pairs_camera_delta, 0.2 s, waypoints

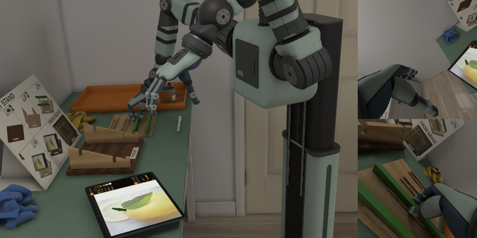R -172 -1 1818, 6 93 36, -100 4 4, 6, tips 13 29 105, 17 47 105, 4 48 105, -11 47 103. L -11 -31 917, 6 93 37, 94 -18 29, 81, tips 13 10 103, 18 -89 104, 3 -89 105, -11 -90 102. Base. Camera 688, -6 -93 -37

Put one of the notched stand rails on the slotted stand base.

R: position x=+0 y=-6 z=-3 rotation rx=+0.0 ry=+0.0 rz=+0.0 grip=-6 thumb thumb_x=+1 thumb_y=+10 thumb_z=-3 index index_x=+0 index_y=-6 index_z=-2 middle middle_x=+0 middle_y=-3 middle_z=-1 ring ring_x=+0 ring_y=-3 ring_z=-1 | L: position x=+0 y=+0 z=+0 | base forward=+0 left=+0 turn_left=+0.0
